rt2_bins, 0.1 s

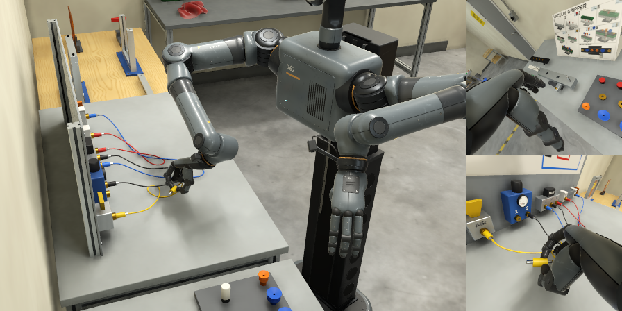R 502 -149 92, 46 3 -89, 8 -100 0, 1, tips 15 32 107, 25 55 109, 6 45 63, -14 43 56. L 441 435 303, 0 0 -100, -71 -71 0, 96, tips 17 13 122, 29 -106 123, 6 -107 125, -18 -107 121. Base. Camera 1175 1002 1075, -52 -66 -54, -80 61 2

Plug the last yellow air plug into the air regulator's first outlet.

0 135 111 127 126 129 105 255 128 128 128 128 128 128 128 128 128 128 128 128 128 128 128 128 128 128 0 128 128 128 128 128 128 128 128 128 128 128 128 128 128 128
